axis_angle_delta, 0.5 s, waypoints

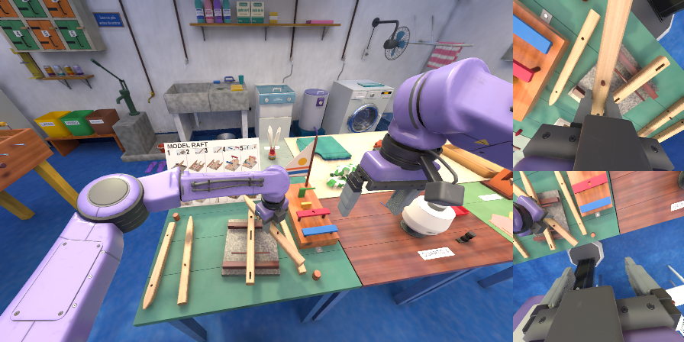R 349 -242 377, 0 0 -100, 0 -100 0, 94. L 465 -63 140, -1 1 -100, -54 84 1, 25. Base. Head -2 39. Camera 136 -4 655, 77 -3 -63, -4 -100 0

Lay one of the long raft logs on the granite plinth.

right position: 0.0 0.0 0.0
left position: -0.2 -2.0 -6.5; rotation: -0.01 0.00 -1.00 34.4; gripper: 0.1
base: 0.0 0.0 0.0
